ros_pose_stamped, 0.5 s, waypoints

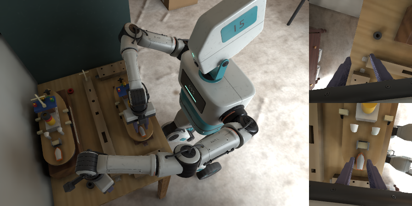R 397 5 102, 0 0 -100, -100 4 0, 37. L 623 190 137, -1 0 -100, 39 -92 0, 56. Base. Camera 518 437 1011, -22 -50 -84, -92 40 0
right_pose: {position: {x: 0.3973, y: 0.0052, z: 0.1017}, orientation: {x: -0.693, y: 0.721, z: 0.001, w: 0.002}}
right_gripper: {position: 0.0366}
left_pose: {position: {x: 0.6231, y: 0.1901, z: 0.1371}, orientation: {x: 0.980, y: 0.199, z: -0.003, w: 0.001}}
left_gripper: {position: 0.0563}
base: {forward: 0.0000, left: 0.0000, turn_left: 0.000}

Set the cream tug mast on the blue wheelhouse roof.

right_pose: {position: {x: 0.4204, y: -0.0578, z: 0.1637}, orientation: {x: -0.585, y: 0.811, z: 0.001, w: 0.004}}
right_gripper: {position: 0.0336}
base: {forward: 0.0000, left: -0.0001, turn_left: 0.000}
